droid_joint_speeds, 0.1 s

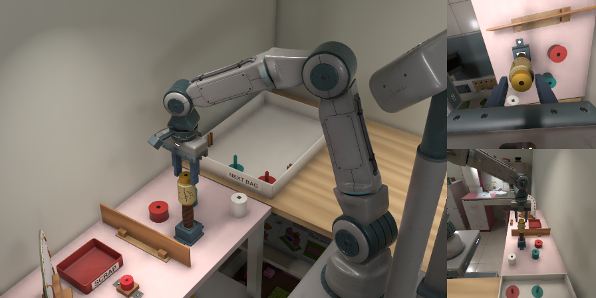R joints 15 16 30 104 -9 63 112, 509 76 208, 0 0 -100, 100 -8 0, 46. Torso joints 431. Camera -249 966 1108, 48 -66 -58, -81 -58 -1

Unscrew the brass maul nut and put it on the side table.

[-0.02, -0.01, -0.02, 0.00, 0.01, 0.00, 0.20, 0.58, 0.000]
